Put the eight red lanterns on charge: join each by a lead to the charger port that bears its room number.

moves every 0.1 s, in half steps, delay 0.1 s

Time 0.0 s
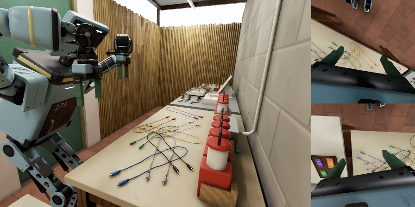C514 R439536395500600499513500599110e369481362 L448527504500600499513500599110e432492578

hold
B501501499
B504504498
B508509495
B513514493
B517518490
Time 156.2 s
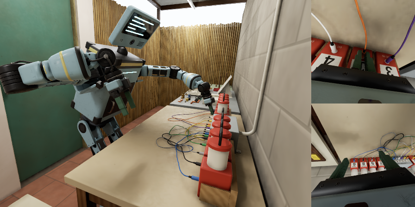C514 R472548408542591493515500599090e377518396 L609595547537592484540500592011e538521609

hold
L507496497
L500496500e500490512
L497496501
hold
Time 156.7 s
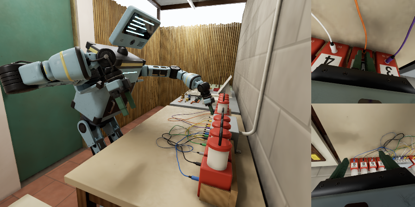C514 R473548408542591493516500599090e377519396 L609595547538591484540500592011e538520610

hold
hold
L498496499500500500510
hold
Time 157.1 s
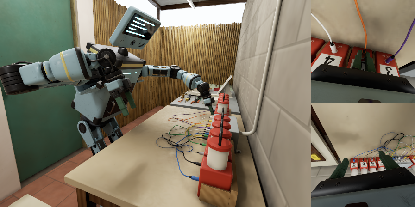C514 R473548408542591493516500599090e377519396 L609595547539591483540500592011e538519610

hold
hold
L499498502
L492486505
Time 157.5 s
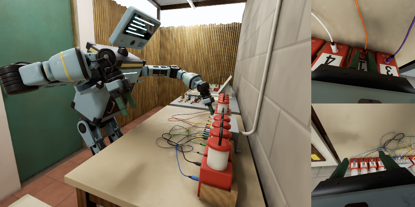C514 R473548408542591493516500599090e377519396 L609594547539591483540500592021e538519610

L484472507
L472454511500500500503
L456442516500502500512
L438438519500504500500
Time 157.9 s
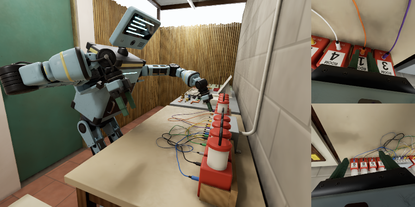C514 R473548408542591493516500599090e377519396 L605587549539590483540500592030e537516615

L420444520500508500511e469468568
L411446521500510500500e465468566
L405448522502510501510
L405448522502510501500
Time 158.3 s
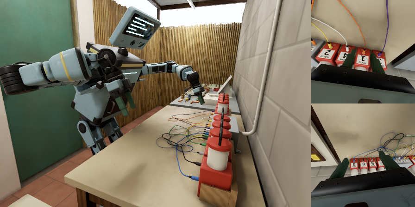C514 R473548408542591493515500599090e377519396 L588574553539590481545500589051e531510629

L405452522501512503511
L406450521499512502500
L406450521499512502511
L405448522502510501500e458492547
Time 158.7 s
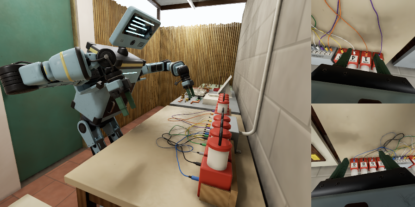C514 R473548408542591493515500599090e377519396 L568563558537590478552500585072e522508641

L405448522502510501510e459494541
L409450520502510501500e461494537
L413456520501510503504
L435464515501508503500
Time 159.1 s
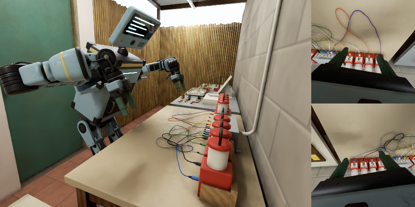C514 R473548408542591493515500599090e377519396 L548552562536590476558499581090e513507651

L457478509501506503500
L479490504
hold
hold
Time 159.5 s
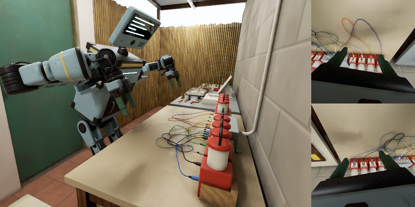C514 R473548408542591493516500599090e377519396 L540548564534591474561500579090e509507654

L500500500500500500500
hold
hold
hold
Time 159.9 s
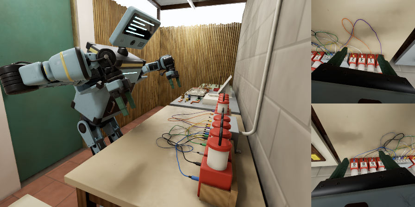C514 R473548408542591493516500599090e377519396 L540548564534591474561500579090e509507654

hold
hold
hold
hold
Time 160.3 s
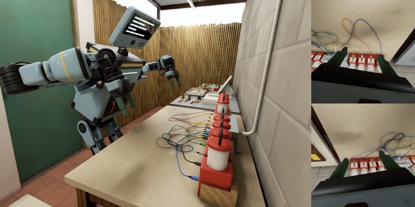C514 R473548408542591493516500599090e377519396 L540548564534591474561500579090e509507654

done
